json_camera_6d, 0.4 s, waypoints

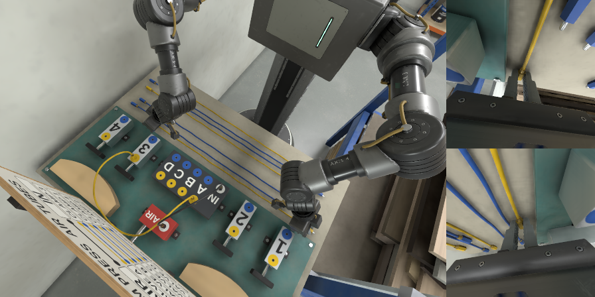R -276 -106 860, -49 7 87, -56 73 -38, 12. L 286 267 729, 37 65 66, 58 -72 38, 12. Base. Camera 768, 7 -42 -91
{"right": {"position": [-0.276, -0.106, 0.860], "rotation": [0.663, 0.677, 0.319, -0.564, 0.732, -0.382], "gripper": 0.012}, "left": {"position": [0.286, 0.267, 0.729], "rotation": [-0.722, -0.249, 0.645, 0.584, -0.720, 0.376], "gripper": 0.012}, "base": [0.000, 0.000, 0.000]}

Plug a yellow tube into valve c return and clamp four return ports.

{"right": {"position": [-0.269, -0.144, 0.791], "rotation": [0.591, 0.789, 0.171, -0.686, 0.602, -0.408], "gripper": 0.000}, "left": {"position": [0.289, 0.226, 0.661], "rotation": [-0.817, -0.262, 0.513, 0.497, -0.771, 0.398], "gripper": 0.000}, "base": [0.000, 0.000, 0.000]}
